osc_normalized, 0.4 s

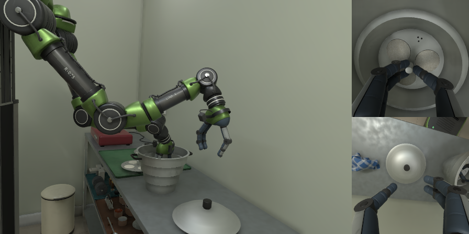R 663 -320 264, -5 8 -100, -48 87 9, 55, tips 0 -37 146, 12 36 147, -12 36 147. L 565 -32 74, -7 -3 -100, 90 42 -8, 5, tips 0 13 145, 12 -10 146, -12 -9 146. Base. Camera 318 -1033 464, 28 95 -13, 96 -27 7

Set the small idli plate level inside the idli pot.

[0.000, 0.000, 0.000, 0.000, 0.000, 0.000, 0.13, 0.000, 0.000, 0.000, 0.000, 0.000, 0.000, 0.000, 0.000, 0.000, -0.003, -0.001, 0.027, 0.002, 0.002, 0.049, 0.55, 0.000, 0.068, 0.005, 0.000, -0.094, 0.001, 0.000, -0.099, 0.001, 0.000, 0.000, 0.000]
